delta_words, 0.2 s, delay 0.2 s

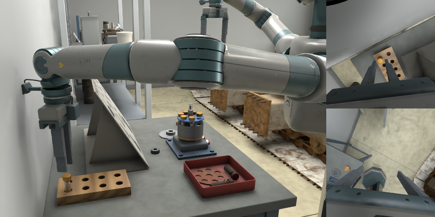R 255 137 1561, 0 100 0, 82 0 58, 128. L -254 364 703, 0 100 0, 5 0 100, 32. Base. Camera 470, 0 30 95, 100 1 0

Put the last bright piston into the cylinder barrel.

R right 0 L down 27 B500500500
